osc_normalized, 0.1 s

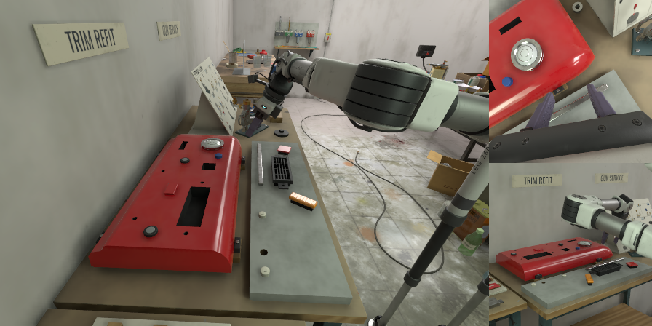R 778 -263 966, 43 -11 -90, -27 -96 -1, 59. Base. Camera 752 481 1275, 6 -86 -51, -100 -8 3

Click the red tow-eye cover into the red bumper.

[-0.141, -0.054, -0.001, -0.015, -0.013, -0.011, -0.08, 0.000, 0.000, 0.000]
